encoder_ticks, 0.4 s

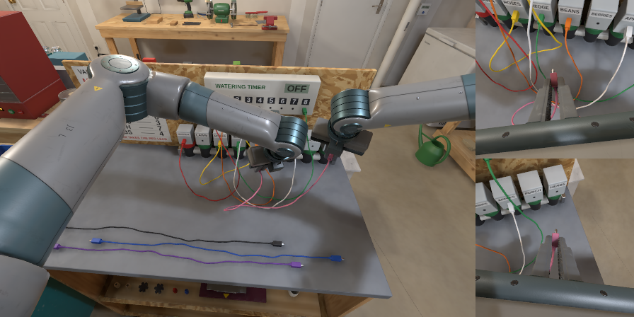R joints 109 40 -118 119 -115 78 -70, 640 -250 213, 45 -22 -87, -44 -90 0, 13. L joints 95 5 -106 102 65 -88 120, 623 -32 160, 47 18 -87, 34 -94 -1, 12. Torso joints 801. Base. Head 4 44. Camera 139 4 669, 71 5 -70, 7 -100 0
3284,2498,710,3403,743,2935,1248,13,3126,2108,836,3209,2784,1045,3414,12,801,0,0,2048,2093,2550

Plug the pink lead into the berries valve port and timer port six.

3316,2519,724,3337,784,2832,995,0,3096,2056,831,3009,2756,1213,3121,0,801,0,0,2048,2093,2549
